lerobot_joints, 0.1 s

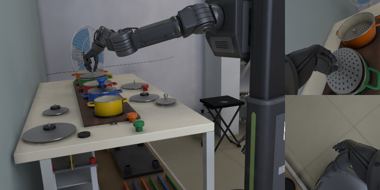R joints 7 24 -59 27 132 -11 29, 276 -276 441, 27 72 -64, 10 -68 -73, 81, tips 13 -10 103, 18 89 104, 3 90 105, -11 90 102, -24 88 86. L joints 62 57 -54 78 43 -73 51, 619 460 967, 1 2 -100, -82 -57 -2, 8, tips 13 -28 104, 20 -49 105, 5 -47 105, -9 -35 47, -18 -35 43. Torso joints 727. Base. Camera -790 994 1177, 84 -49 -24, -52 -85 -6
{"right_j1.pos": 6.8, "right_j2.pos": 23.5, "right_j3.pos": -59.3, "right_j4.pos": 26.6, "right_j5.pos": 131.6, "right_j6.pos": -10.8, "right_j7.pos": 28.7, "right_grip.pos": 100, "right_thumb_x.pos": 12.5, "right_thumb_y.pos": -10.4, "right_thumb_z.pos": 103.3, "right_index_x.pos": 17.7, "right_index_y.pos": 89.0, "right_index_z.pos": 104.3, "right_middle_x.pos": 3.3, "right_middle_y.pos": 89.7, "right_middle_z.pos": 105.3, "right_ring_x.pos": -10.5, "right_ring_y.pos": 89.9, "right_ring_z.pos": 102.2, "right_little_x.pos": -23.7, "right_little_y.pos": 87.9, "right_little_z.pos": 85.7, "left_j1.pos": 61.5, "left_j2.pos": 57.4, "left_j3.pos": -54.3, "left_j4.pos": 77.7, "left_j5.pos": 43.3, "left_j6.pos": -73.0, "left_j7.pos": 51.3, "left_grip.pos": 10, "left_thumb_x.pos": 13.3, "left_thumb_y.pos": -27.6, "left_thumb_z.pos": 103.8, "left_index_x.pos": 20.1, "left_index_y.pos": -49.3, "left_index_z.pos": 104.9, "left_middle_x.pos": 4.8, "left_middle_y.pos": -46.9, "left_middle_z.pos": 105.4, "left_ring_x.pos": -8.5, "left_ring_y.pos": -35.1, "left_ring_z.pos": 47.0, "left_little_x.pos": -18.2, "left_little_y.pos": -34.6, "left_little_z.pos": 43.1, "t1.pos": 727.3, "forward.pos": 0.0, "left.pos": 0.0, "turn_left.pos": 0.0}

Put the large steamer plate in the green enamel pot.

{"right_j1.pos": 6.8, "right_j2.pos": 23.5, "right_j3.pos": -59.3, "right_j4.pos": 26.5, "right_j5.pos": 131.6, "right_j6.pos": -10.9, "right_j7.pos": 28.6, "right_grip.pos": 100, "right_thumb_x.pos": 12.5, "right_thumb_y.pos": -10.3, "right_thumb_z.pos": 103.3, "right_index_x.pos": 17.8, "right_index_y.pos": 89.0, "right_index_z.pos": 104.3, "right_middle_x.pos": 3.3, "right_middle_y.pos": 89.6, "right_middle_z.pos": 105.3, "right_ring_x.pos": -10.6, "right_ring_y.pos": 89.9, "right_ring_z.pos": 102.2, "right_little_x.pos": -23.7, "right_little_y.pos": 87.8, "right_little_z.pos": 85.8, "left_j1.pos": 58.5, "left_j2.pos": 56.8, "left_j3.pos": -54.9, "left_j4.pos": 76.7, "left_j5.pos": 41.4, "left_j6.pos": -69.6, "left_j7.pos": 52.9, "left_grip.pos": 0, "left_thumb_x.pos": 14.2, "left_thumb_y.pos": -39.9, "left_thumb_z.pos": 99.9, "left_index_x.pos": 18.9, "left_index_y.pos": -43.0, "left_index_z.pos": 102.7, "left_middle_x.pos": 4.6, "left_middle_y.pos": -40.3, "left_middle_z.pos": 102.4, "left_ring_x.pos": -8.8, "left_ring_y.pos": -34.4, "left_ring_z.pos": 47.4, "left_little_x.pos": -17.7, "left_little_y.pos": -33.8, "left_little_z.pos": 43.8, "t1.pos": 727.4, "forward.pos": 0.1, "left.pos": 0.0, "turn_left.pos": 0.0}
